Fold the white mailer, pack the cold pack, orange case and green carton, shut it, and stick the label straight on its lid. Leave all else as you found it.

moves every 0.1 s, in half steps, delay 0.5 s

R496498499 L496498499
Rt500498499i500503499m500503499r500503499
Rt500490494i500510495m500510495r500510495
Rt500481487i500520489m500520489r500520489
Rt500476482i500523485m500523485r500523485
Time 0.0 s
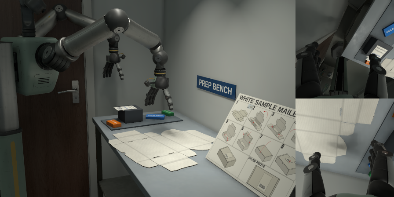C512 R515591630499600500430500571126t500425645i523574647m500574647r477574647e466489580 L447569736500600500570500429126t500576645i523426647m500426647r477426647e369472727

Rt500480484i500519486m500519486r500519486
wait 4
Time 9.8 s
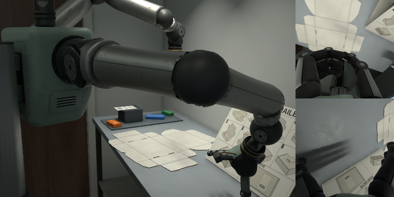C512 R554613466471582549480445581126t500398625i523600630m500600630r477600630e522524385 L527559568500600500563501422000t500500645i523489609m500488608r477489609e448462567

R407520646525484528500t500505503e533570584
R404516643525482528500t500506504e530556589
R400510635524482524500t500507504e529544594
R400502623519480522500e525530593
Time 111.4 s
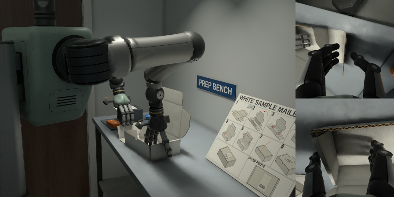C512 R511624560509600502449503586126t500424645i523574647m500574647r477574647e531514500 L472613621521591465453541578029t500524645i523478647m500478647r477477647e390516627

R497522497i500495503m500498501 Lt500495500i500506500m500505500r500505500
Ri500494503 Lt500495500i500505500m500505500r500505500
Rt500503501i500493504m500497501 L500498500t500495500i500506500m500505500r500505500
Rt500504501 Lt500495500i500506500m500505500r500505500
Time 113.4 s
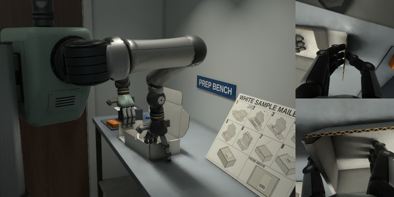C512 R511625560506600506449498586126t500424644i523576645m500574647r477574647e533515497 L475610615504600494449507586000t500510644i523494646m500494645r477494646e408508624

Ri500484505 L522480460t500490496i500506497e531488478
Rm500498500 L518488468t500496498i500503499m500502499r500502499
Ri500484506 Lt500501500i500499500m500500499r500500499
Lm500499500r500499500
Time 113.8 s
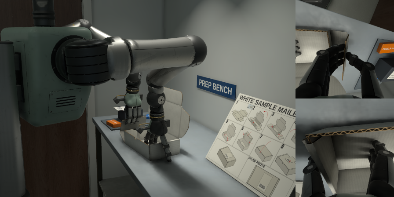C512 R511625560506600506449498586126t500424645i523576646m500574647r477574647e533515498 L479603608490598518450479584000t500510644i523494647m500494646r477494646e427495614

Ri500483506 Lt500501500
Ri500482506 Li500499500m500499500r500499500
Lt500501500i500498500m500498500r500498500
Lt500505500i500494500m500494500r500493500
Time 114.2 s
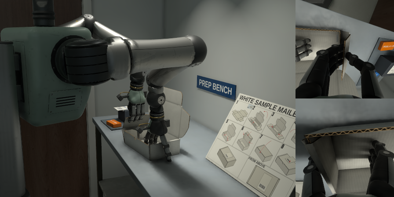C512 R511625560506600506449498586126t500424645i523576646m500573647r477574647e533515498 L483599601490598518450479584000t500510644i523494647m500493646r477493646e431494611

Ri500481506 L500500500t500511500i500489500m500490501r500490501
Rm500499501 Lt500516500i500487500m500488501r500487501
Ri500480506 Lt500516499i500489500m500489501r500489500
Lt500513499m500493500
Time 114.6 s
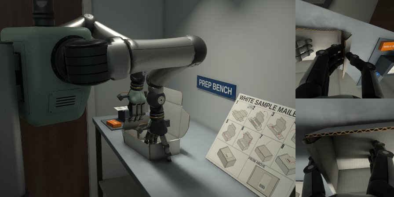C512 R511625560506600506449498586126t500424645i523576646m500573647r477574647e533515498 L483599601490598518450479584003t500512645i523492647m500492646r477492646e431494612

Ri500480506m500499500 Lt500503500
Ri500479506 Lt500497501
Lt500494501
Lt500495500
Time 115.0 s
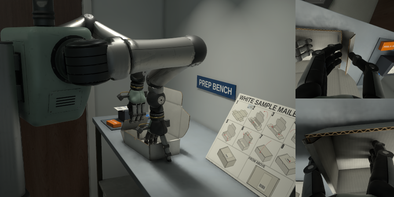C512 R511625560506600506449498586126t500424645i523576646m500574647r477574647e533515498 L483599601490598518450479584025t500524645i523481647m500481647r477481647e431494612

Ri500479506 L500498500
L496470507500502500500e491468492
Ri500478506 L490432517499506498500e472440491
Rm500501500 L486434525496526495500e447448505
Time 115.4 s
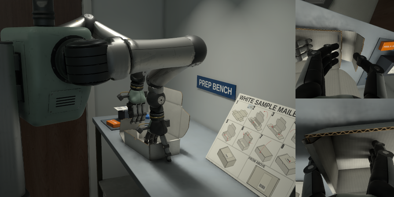C512 R511625560506600506450498586126t500424645i523575646m500573647r477574647e533515498 L483599601490598518450479584035t500529645i523477647m500476647r477476646e431494612

Ri500478507 L483466528490552493500e432482524
Ri500477507 L482490530485574492500e416508539
L483496536484588488500e407516540
L483498536483594486500e408524535
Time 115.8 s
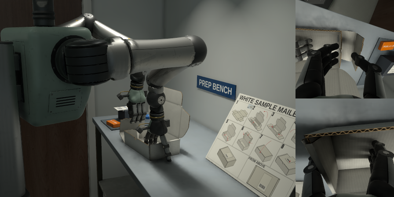C512 R511625560506600506449498586126t500424645i523575646m500573647r477574647e533515498 L483594602490598518451480585032t500526645i523477647m500476647r477476646e428487611

Ri500476507 L483498534483594486500
L483500536483594486500
L485500536484594488500
L487502535488594489500e479538514
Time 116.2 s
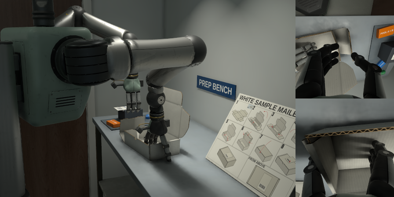C512 R511625560506600506450498586126t500424645i523575646m500574647r477574647e533515498 L479587609505599509499491600032t500526645i523477647m500476647r477476646e410486617

L491504532494590487500e493538512
L491512528501584489500e506526507
Ri500476507 L494512523509580489500e515510502
L495516518516578489500e513506500
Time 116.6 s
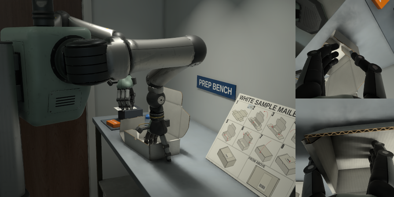C512 R511625560506600506450497586126t500424645i523575646m500574647r477574647e533515497 L476587615514599492556499583032t500526645i523477647m500476647r477476646e395491622

L495516520518578489500e509508502
L495518520518576489500
Ri500476506 L496518522517576487500e499508502
L496518522517576487500e497512503
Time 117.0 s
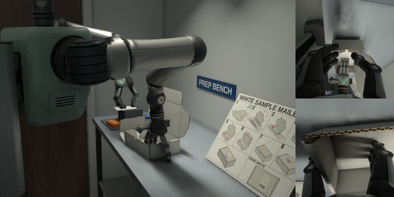C512 R511625560506600506450497586126t500424645i523574646m500574647r477574647e533515497 L474589622512597480595495532032t500526645i523477647m500476647r477476646e395496624

L495516520517576487500e495514504
Ri500476506 L495516520518576489500e491518505
L495518520518574489500
L496514516512554492500
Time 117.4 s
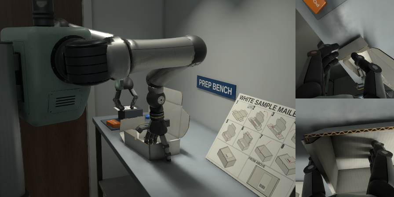C512 R511625560506600506450497586126t500424645i523574647m500574647r477574647e533515497 L473593626510598485596486474032t500526645i523477647m500476647r477476646e395498624

L500504506505524496500
hold
L501498498
L499500498
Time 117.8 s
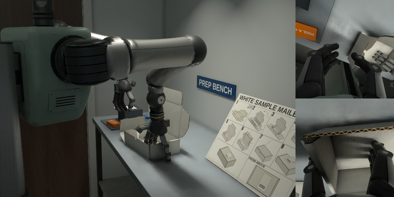C512 R511625560506600506450497586126t500424645i523574647m500574647r477574647e533515497 L472596631513599491564485425032t500526645i523477647m500476647r477476646e393501625

L503530495
L506570492499498498500t500501500i500499500m500499500r500499500
Rt500506502 L509580487491498492500t500503500i500496500m500497500r500497500
L511562480478498481500
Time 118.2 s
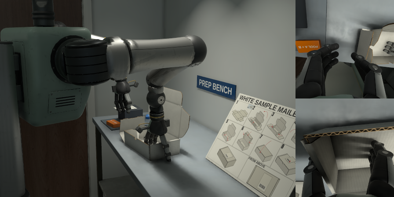C512 R511625560506600506450497586126t500424645i523574647m500574647r477574647e533515497 L471598632514599492550486414032t500526645i523477647m500476647r477476646e393501625

L512538476467498472500
L512522471462498469500i500499500
L518508463463494465500t500503500i500497500m500496500r500497500
L526500453466490462500t500501500i500499500m500499500r500499500
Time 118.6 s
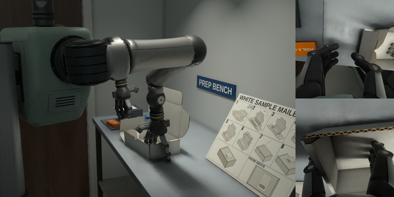C512 R511625560505600506450497586126t500424645i523574647m500574647r477574647e533515498 L472609631516598490550483415034t500527645i523475647m500475647r477475646e394507626

L529490442476486461500t500504500i500497500m500496500r500497500
L531482437487482462500t500505501
L533476434502476464500t500506501
L532474432516470468500m500500499
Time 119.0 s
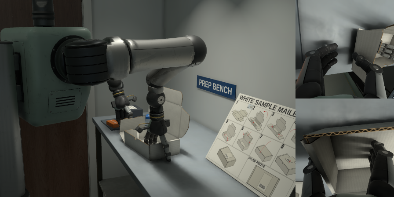C512 R511625560505600506450497586126t500425645i523574647m500574647r477574647e533515497 L476615624537586466545451425038t500529645i523472647m500473647r477472647e384517627

L528478438528470475500t500505500i500498500m500499500r500498500e469508492
L522490448537474485500
Rt500505503 L515502460541482496500t500501500
L509512474540490507500t500499500i500501500m500501500r500501500
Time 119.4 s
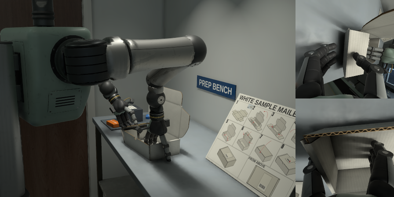C512 R511625560505600506450497586126t500425645i523574647m500574647r477574647e533515497 L484610610566568468538433436046t500533645i523470647m500469647r477470647e371524625

Rt500505502i500477506 L506520484537496512500t500495500i500503500m500502500
L505522488533498513500t500492498i500505499m500504499r500504499
L503520489531500514500t500482495i500509497m500509498r500510498
Rt500504502 L502518491529500514500t500475491i500513496m500513497r500514497
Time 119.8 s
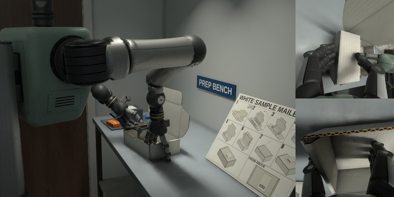C512 R511625560506600506450497586126t500425645i523574647m500574647r477574647e533515497 L488608601575566495543446428050t500536645i523468647m500469647r477466647e368526625

Rt500504502 L500520494527500515500i500511497m500512497r500514497
L500520494525500516500t500481494i500512498m500516497r500517497
L500518494521500515500t500488497i500511499m500515497r500516497
Rt500504501i500478506 L500518492516500512500t500492499
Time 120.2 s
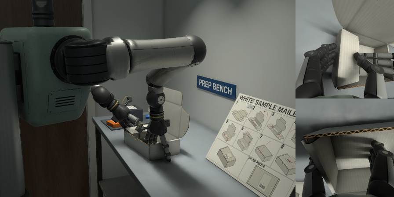C512 R511625560506600506450497586126t500425645i523574647m500574647r477574647e533515498 L488612600569571514548469418039t500529644i523473646m500472646r477469646e378528626

L500518492514500511500t500493499i500510498m500512497r500511498e548500501
L500520492509502510500t500490496i500508498m500509498r500508499
L498520494506502507500t500487495i500511497m500511497r500510498
L497522497t500488495
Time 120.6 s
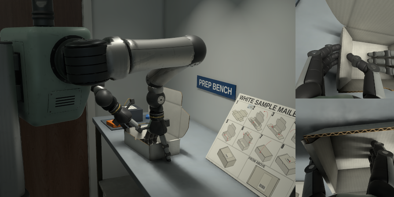C512 R511625560506600506450497586126t500425645i523573647m500574647r477574647e533515498 L488615600561573530551492414011t500511639i523484644m500483644r477481644e389528627

L496524499499502502500t500487494i500512497m500512497r500510497
L494524502496502499500
Rt500503502 L492524502493502498500
Ri500478507 L493524504493502498500
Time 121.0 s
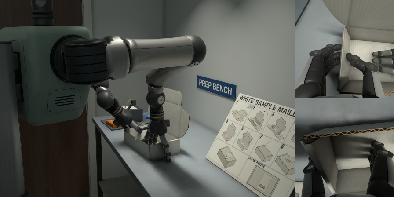C512 R511625560506600507450497586126t500425645i523574647m500574647r477574647e533515498 L488615600559573536551500414010t500511640i523484645m500483645r477483645e395528626

Rt500503501 L493526504
L492526502501500502500
Ri500478506 L494526502504500505500
Rt500502501 L494526502504502507500
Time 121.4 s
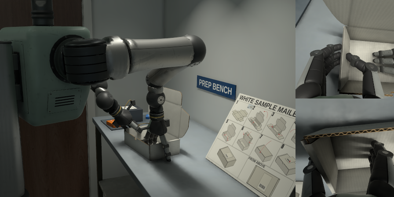C512 R511625560506600506450497586126t500425645i523574647m500574647r477574647e533515498 L488616601561571535551498414009t500511640i523485645m500485645r477484644e392528627

L494526502504502507500
Rt500502501 L496528499507502508500
L496528499509502510500
Rt500502501 L496528499509500510500t500485494i500511497m500510497r500508498
